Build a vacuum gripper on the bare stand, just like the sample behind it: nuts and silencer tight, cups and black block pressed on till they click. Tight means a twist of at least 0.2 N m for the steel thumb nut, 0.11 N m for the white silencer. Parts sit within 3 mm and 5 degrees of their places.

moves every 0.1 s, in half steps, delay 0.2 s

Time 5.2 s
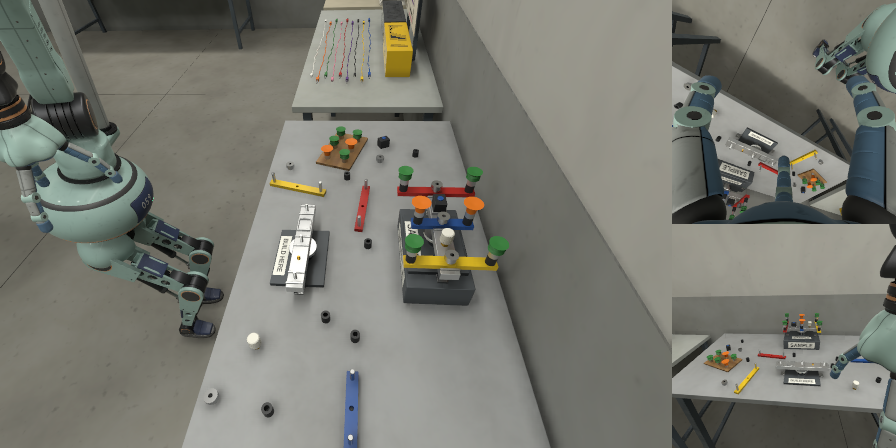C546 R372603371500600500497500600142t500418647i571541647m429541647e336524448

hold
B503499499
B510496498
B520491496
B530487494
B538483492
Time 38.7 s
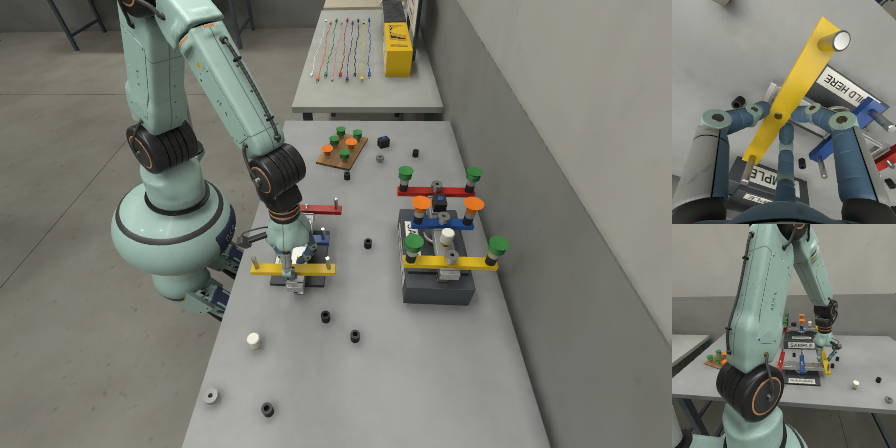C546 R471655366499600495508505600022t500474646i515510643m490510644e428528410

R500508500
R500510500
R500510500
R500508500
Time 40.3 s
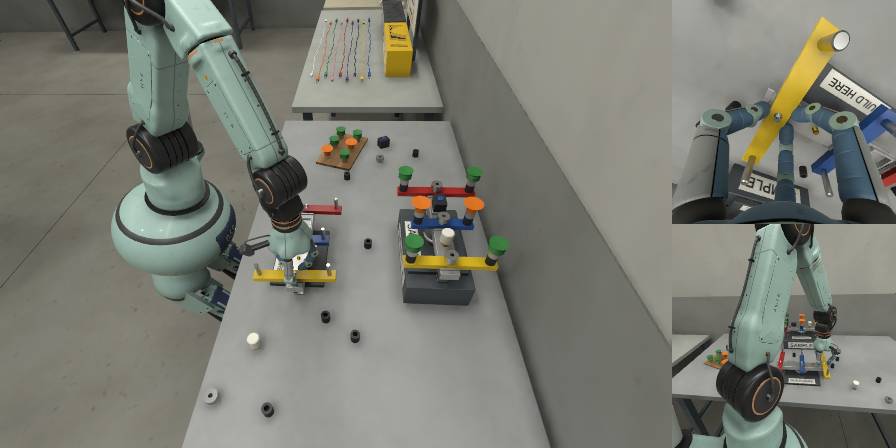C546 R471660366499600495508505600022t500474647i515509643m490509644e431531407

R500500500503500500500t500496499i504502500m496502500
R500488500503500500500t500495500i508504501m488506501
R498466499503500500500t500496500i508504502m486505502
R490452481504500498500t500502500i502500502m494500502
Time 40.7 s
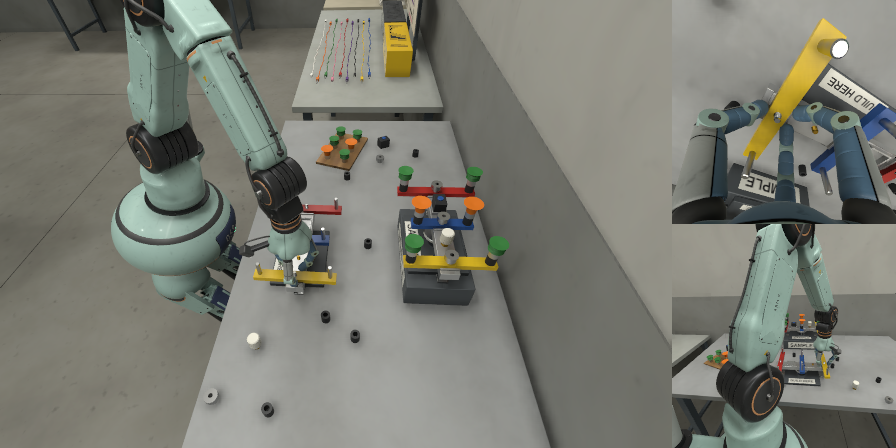C546 R471659366500600497508503600031t500469646i518512644m485512644e431530407

R471450450t500511497i490494497m509492497
R451466421503502500500t500505500i500499501m500499501
R441490402t500502500i499499500m502499500
R437510394500502503500t500510497i489493495m511493495
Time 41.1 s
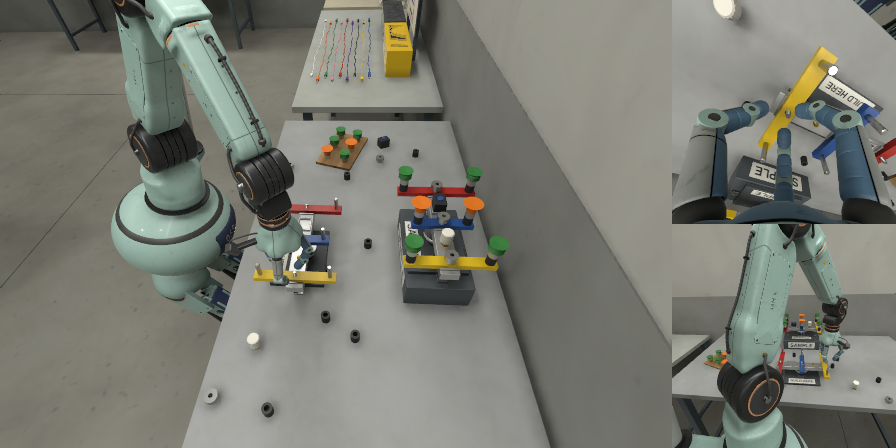C546 R465650356501600500509500600026t500475645i517510644m483510644e425528407

R437520394t500500501i503502501m497502501
R439526395499502502500
R438530396497504500500
R438534396
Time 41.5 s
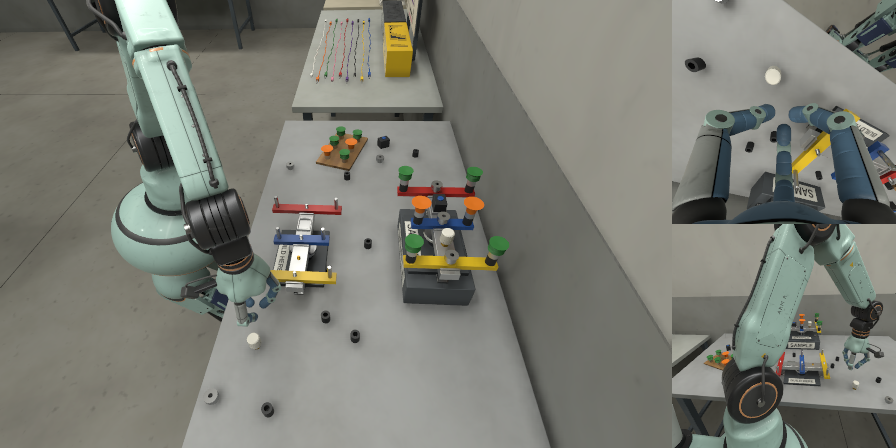C546 R451653333500600501510499599027t500476646i518510645m482510645e425533393

R440536401499502502500
R448536413499502502500
R459532430
R471526447497502500500
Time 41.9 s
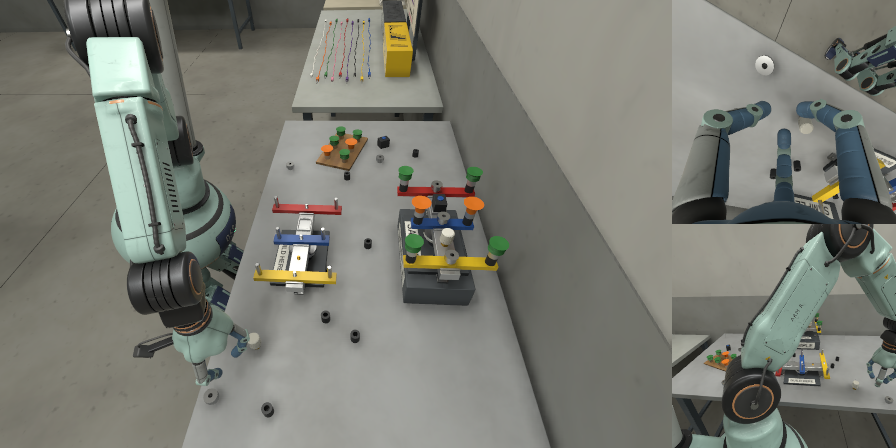C546 R438661311500600501512499599034t500474647i522513646m478513646e423542376

R481522466
R490514481
hold
R500502500
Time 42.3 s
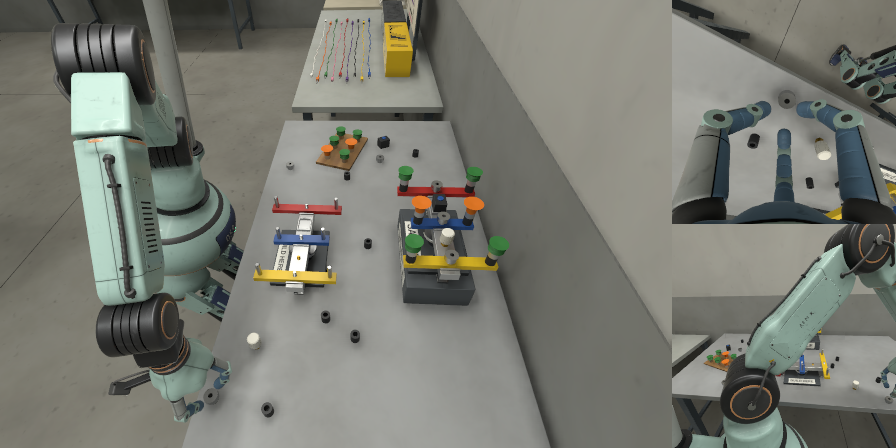C546 R433665303500600501513499599034t500474647i522513646m478513646e421547369

hold
hold
hold
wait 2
R499516504
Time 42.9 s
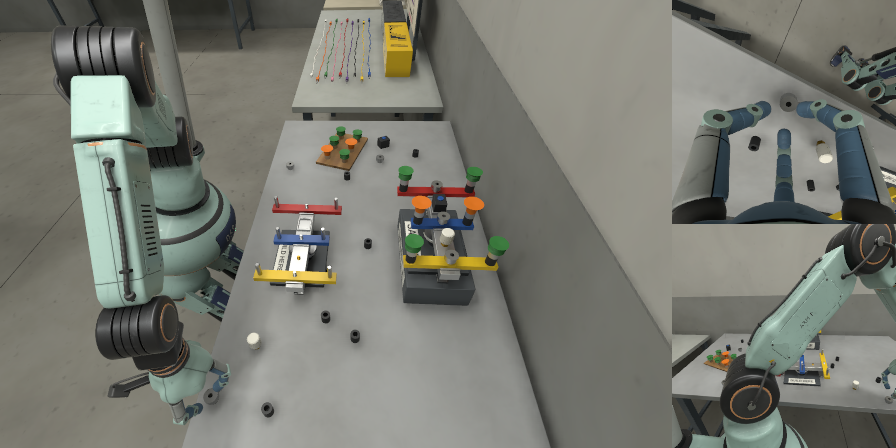C546 R433666303500600500513500599034t500474647i522513646m478513646e421547369

R498532509
R499540507
R499542504t500501500
R500534503t500504499i496498499m504497499
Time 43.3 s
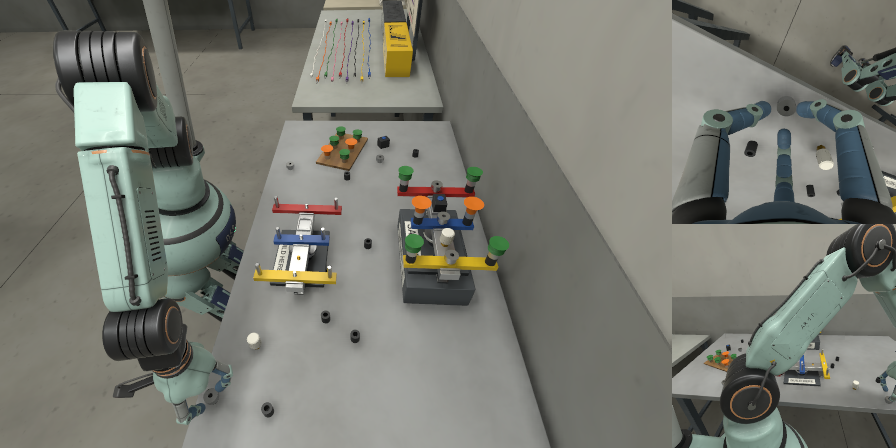C546 R433671304500600500513500599034t500474647i522513646m478513646e422549367

R499522502t500502500i499499501m501499501
R500510500t500504499i496498499m504497499
R500504500t500499500i500500501m499500500
Rt500499500
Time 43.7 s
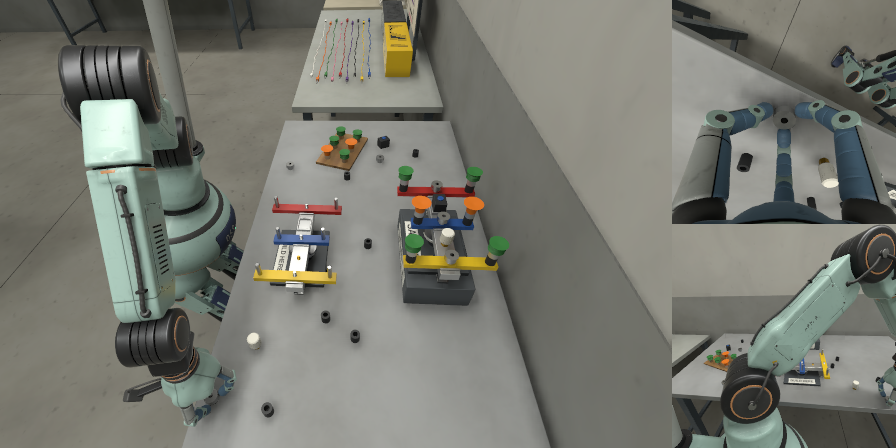C546 R433677305500600500513500599029t500477646i520512646m480511647e423551365

Rt500504501i497498501m503498501
Rt500504500m504498500
Rt500505500i495497500m504498500
Rt500501500i499499500m505498500
Rt500504498i495497497m505498498
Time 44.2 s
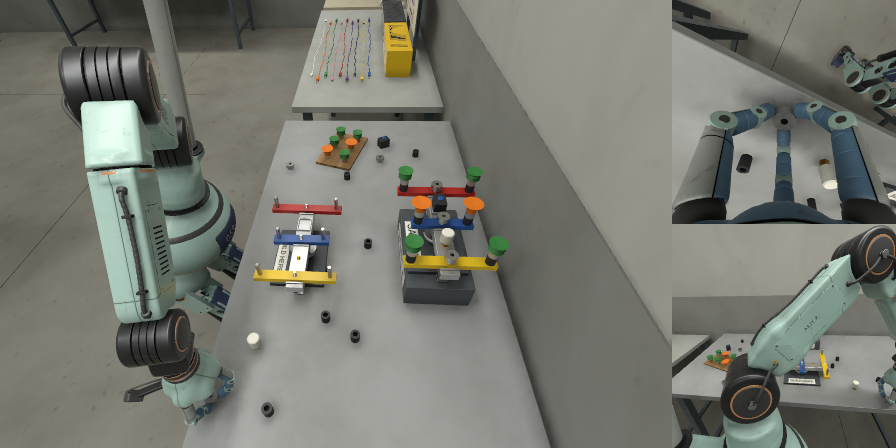C546 R433677305500600500513500599023t500480647i517510647m483510647e423551365

Rt500507496i490494494m509495495
Rt500509496i488493494m511494494
Rt500507498i491495496m508495496
Rt500506498
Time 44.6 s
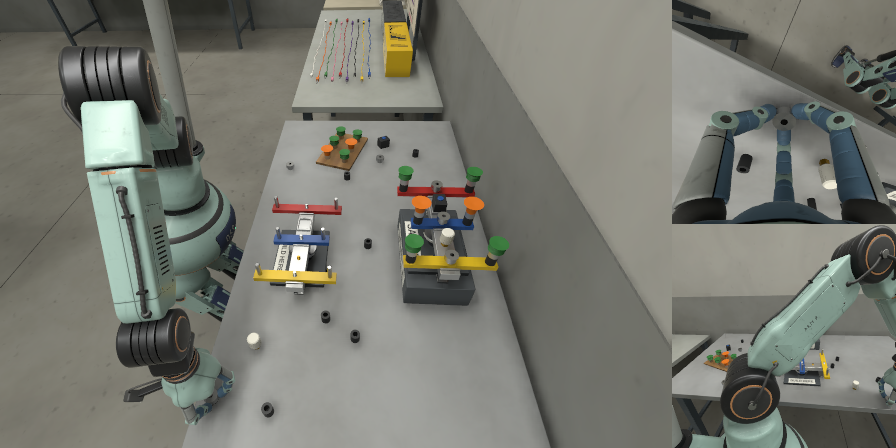C546 R433677305500600500513500599021t500482646i516509646m484509646e423551365

hold
hold
R503470505
R508440515500496500500
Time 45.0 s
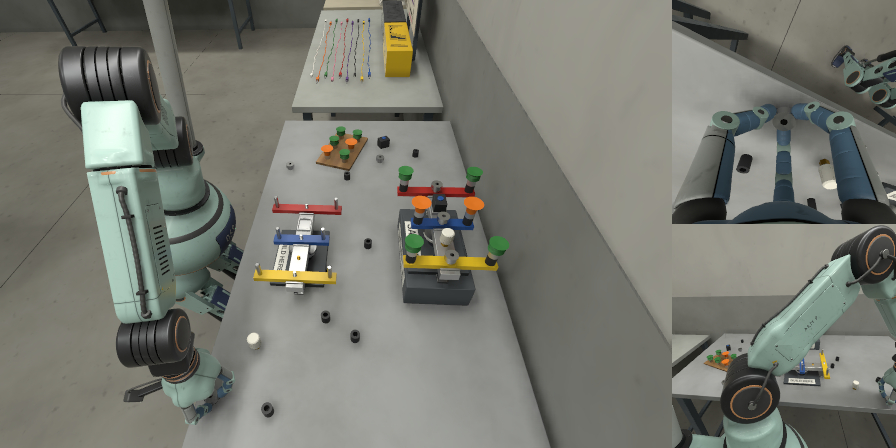C546 R433677305500600500513500599021t500481646i516509646m484509646e423551365

R528424544499486502500
R547422575499478502500
R560434597502472501500t500507497i490496496m509495496
R568450609503470500500t500508496i489495495m510494495
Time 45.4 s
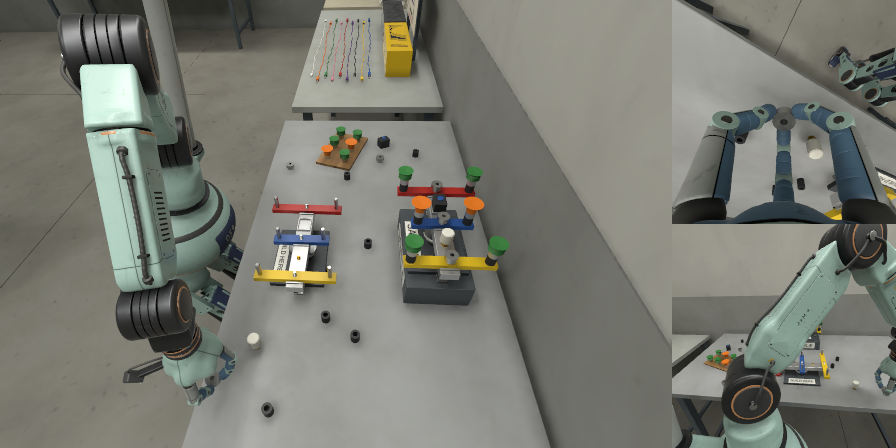C546 R439662314500600499504501600021t500481646i516509646m484509646e423541378

R572464611503470500500t500509496i488494494m512493494
R573474612502468501500i488493494m512493493
R573482612502466501500
R572486611503466500500
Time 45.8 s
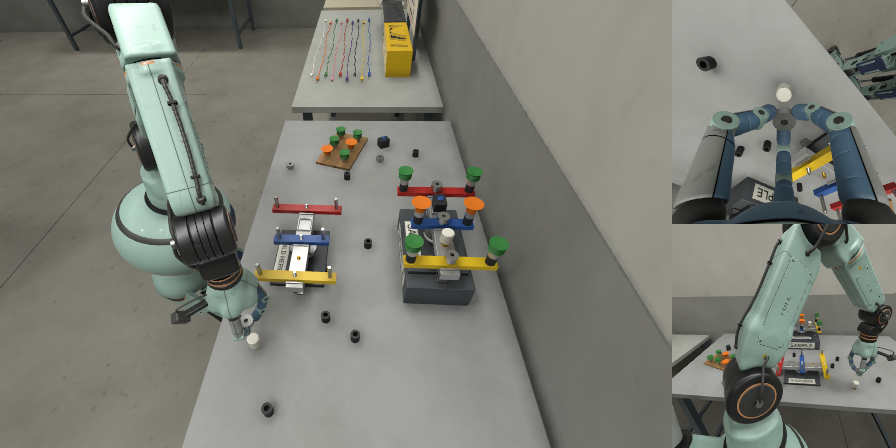C546 R454653338499600499481501598020t500482646i516509646m484509646e425532396

R560492597503470500500m512493494
R549500579501476498500
R535506555501482498500
R522508533503488500500
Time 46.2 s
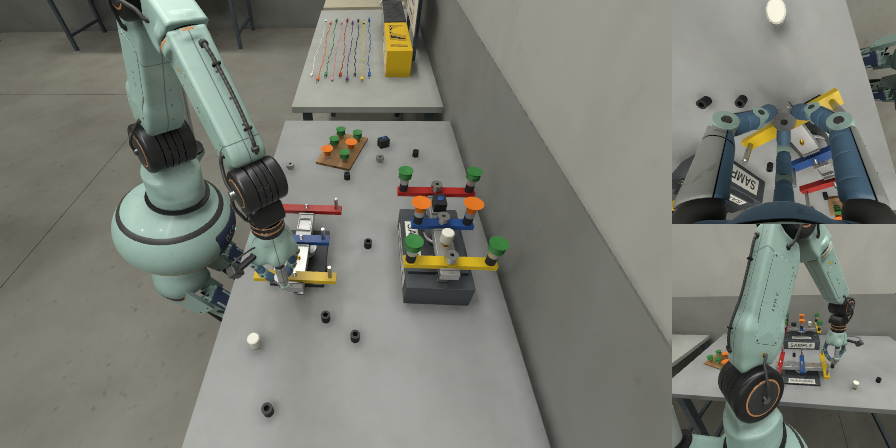C546 R467651359499600499459501591020t500482646i516509646m484509646e426528408

R512506517t500507497i489495495m510494495
hold
R500500500501500498500
Rt500506497i492496496m509495496
